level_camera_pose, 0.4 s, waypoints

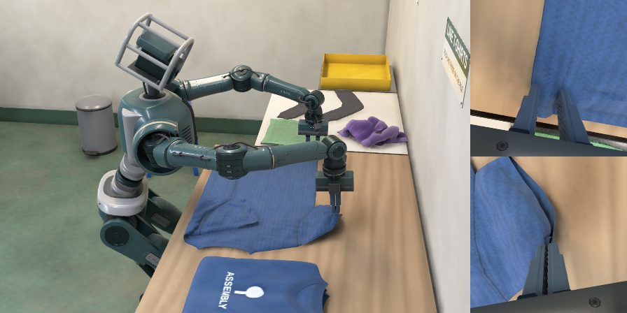R 285 961 1514, 9 100 0, 98 -9 -19, 2. L 274 1013 2012, 0 100 -2, -98 0 18, 22. Base. Camera 1836, -1 46 89, 100 2 0
R571740628509600500598491481002 L569753753500600498402500518022 B500500500

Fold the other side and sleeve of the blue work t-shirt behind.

R571741628509600500598491481002 L569753753500600498402500518036
